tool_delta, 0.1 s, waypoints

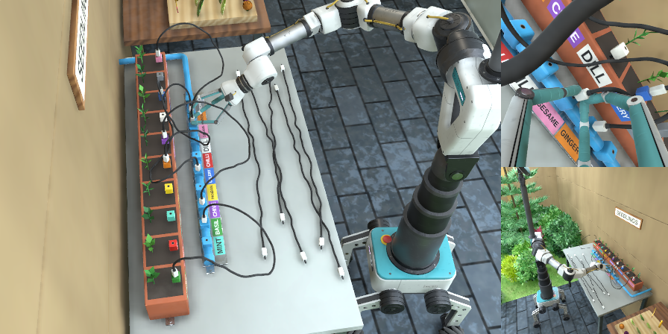R -197 1423 1337, -82 53 -22, -44 -33 84, 9, tips 0 -12 198, -5 8 194, -10 6 199. Base. Camera 2294, 0 78 62, 100 0 0

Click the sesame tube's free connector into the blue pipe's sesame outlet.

R499498499500501501538t500534485i477475482m541477476 B500499500
